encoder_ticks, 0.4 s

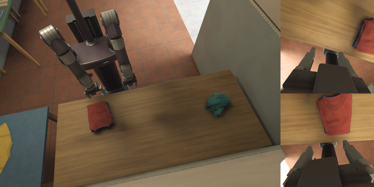R joints -21 27 5 119 0 29 21, 382 -65 1100, -1 0 -100, 1 -100 0, 94. L joints 1 9 34 102 0 34 -1, 404 193 1107, 1 0 -100, 1 -100 0, 70. Torso joints 862. Base. Camera 956 166 2073, -44 7 -90, 30 95 -7
1805,2353,2102,3407,2052,2382,2284,94,2060,2153,2438,3208,2048,2437,2041,70,862,0,0,2048

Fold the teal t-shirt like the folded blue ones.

1805,2354,2102,3407,2051,2382,2286,94,2061,2153,2438,3207,2049,2437,2039,70,862,25,104,2034
